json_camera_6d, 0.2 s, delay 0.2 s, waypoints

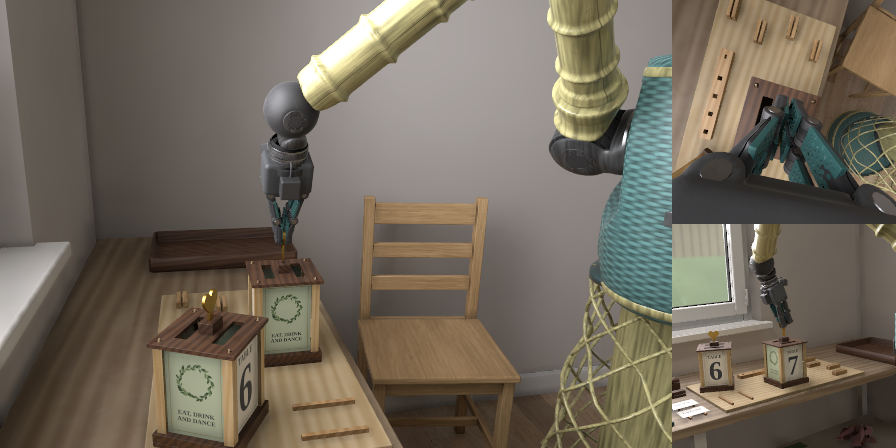R -96 8 1017, -12 80 59, 97 -3 24, 3. Base. Camera 1275, 3 -96 -26
{"arm": {"position": [-0.096, 0.008, 1.017], "rotation": [-0.212, -0.601, 0.770, 0.970, -0.033, 0.240], "gripper": 0.003}, "base": [0.000, 0.000, 0.000]}

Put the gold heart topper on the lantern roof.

{"arm": {"position": [-0.096, 0.024, 1.022], "rotation": [-0.206, -0.606, 0.768, 0.972, -0.037, 0.231], "gripper": 0.000}, "base": [0.000, 0.000, 0.000]}
